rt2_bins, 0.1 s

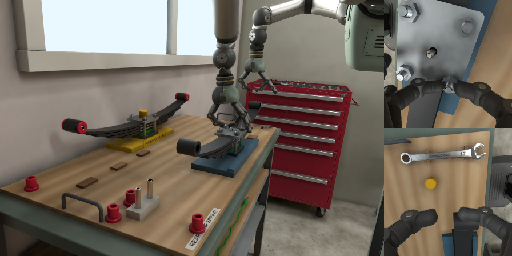R 456 -300 188, 0 -1 -100, -100 0 0, 23, tips 0 -21 128, 23 98 133, 0 20 131, -23 102 129. L 455 58 99, -12 -1 -99, 98 16 -12, 11, tips 0 16 128, 23 -78 145, 0 -12 131, -23 -78 145. Base. Camera 183 967 343, 39 -88 -26, -91 -42 5

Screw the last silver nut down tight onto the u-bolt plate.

0 128 128 128 128 128 128 208 128 128 128 128 128 128 128 128 128 128 128 128 128 128 128 128 128 128 255 128 128 128 128 128 128 128 128 128 128 128 128 128 128 128
